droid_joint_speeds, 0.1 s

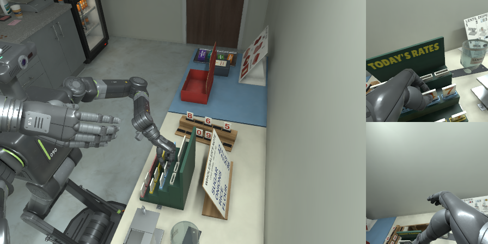R joints 112 38 -35 91 84 -101 87, 409 -154 730, 20 78 -60, 97 -23 3, 96, tips 15 -12 123, 21 106 124, 4 106 125, -13 107 122, -28 104 102. L joints 51 51 -61 124 36 -68 82, 451 127 188, 8 -39 -92, -99 -10 -5, 0, tips 15 -37 124, 16 -53 126, 7 -45 64, -10 -41 57, -22 -41 52. Torso joints 380. Base. Camera 710 -496 1106, -20 69 -70, 96 27 -1

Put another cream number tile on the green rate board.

[0.00, 0.00, 0.00, 0.00, 0.00, 0.00, 0.00, 0.00, 0.000, 0.000, 0.000, 0.000, 0.000, 0.000, 0.000, 0.000, 0.000, 0.000, 0.000, 0.000, 0.000, 0.000, 0.000, -0.04, 0.02, -0.01, -0.03, -0.03, 0.07, -0.02, 1.00, 0.000, 0.000, 0.000, 0.000, 0.000, 0.000, 0.000, 0.000, 0.000, 0.000, 0.000, 0.000, 0.000, 0.000, 0.000, 0.000, 0.000, 0.000, 0.00]
